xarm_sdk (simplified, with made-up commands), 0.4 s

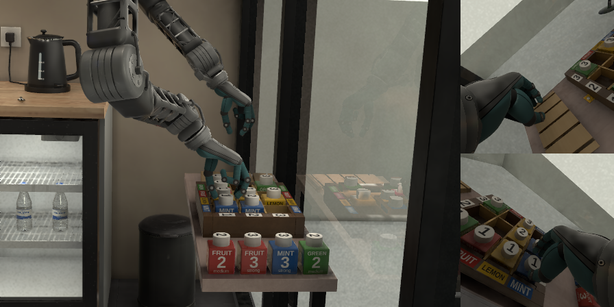R 293 -99 92, 8 -1 -100, 100 0 8, 38, tips 14 20 124, 24 73 126, 6 73 126, -10 40 62. L 355 290 165, 0 0 -100, -98 19 0, 20, tips 15 -29 124, 24 -64 125, 6 -64 125, -10 -40 66. Base. Camera 116 -1829 582, 10 97 -22, 99 -10 4
right.set_servo_cartesian([293.5, -98.9, 91.7, 175.6, 0.4, 90.3])
right.set_gripper_position(336)
right.move_thumb(14.5, 20.2, 124.4)
right.move_index(24.2, 72.8, 125.6)
right.move_middle(6.5, 73.4, 125.7)
right.move_ring(-9.8, 40.2, 62.4)
left.set_servo_cartesian([355.0, 290.2, 165.0, -179.9, 0.1, -100.7])
left.set_gripper_position(178)
left.move_thumb(15.0, -29.3, 124.1)
left.move_index(24.0, -64.3, 125.2)
left.move_middle(5.9, -64.5, 124.9)
left.move_ring(-9.9, -40.1, 65.8)
base.move(0.0, 0.0, 0.0)

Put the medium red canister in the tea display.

right.set_servo_cartesian([288.8, -133.4, 124.5, 175.6, 0.4, 90.3])
right.set_gripper_position(373)
right.move_thumb(15.5, 18.2, 124.4)
right.move_index(24.2, 75.8, 125.6)
right.move_middle(6.5, 75.5, 125.7)
right.move_ring(-9.8, 40.7, 65.1)
left.set_servo_cartesian([355.0, 289.9, 165.0, -179.9, 0.2, -100.7])
left.set_gripper_position(181)
left.move_thumb(15.0, -29.4, 124.1)
left.move_middle(5.4, -64.6, 124.9)
left.move_ring(-9.9, -40.1, 65.9)
base.move(0.0, 0.1, 0.0)
